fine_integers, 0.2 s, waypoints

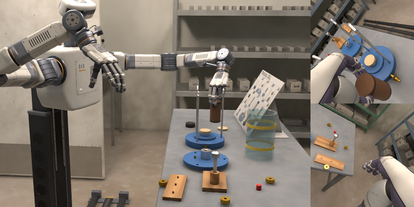R 496 -379 346, 0 0 -100, 100 0 0, 96, tips 15 -12 123, 21 106 124, 4 106 125, -13 107 122, -28 104 102. L 626 320 171, 6 0 -100, 1 100 0, 43, tips 15 -17 124, 24 -76 126, 6 -75 126, -10 -43 56, -22 -42 51. Base. Camera 1198 -1391 577, -45 86 -23, 89 46 0
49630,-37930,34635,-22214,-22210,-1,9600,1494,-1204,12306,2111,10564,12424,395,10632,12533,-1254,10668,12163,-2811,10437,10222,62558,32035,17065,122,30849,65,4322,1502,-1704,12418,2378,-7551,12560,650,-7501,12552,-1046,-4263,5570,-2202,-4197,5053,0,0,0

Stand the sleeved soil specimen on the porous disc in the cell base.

49625,-37986,34599,-22213,-22209,0,9600,1492,-1200,12307,2112,10562,12425,393,10631,12533,-1256,10666,12164,-2812,10435,10223,62545,31970,17196,125,30895,-19,2875,1601,-3305,12171,2276,-6779,12439,643,-6682,12337,-1068,-4287,5541,-2133,-4114,5108,1,-5,0
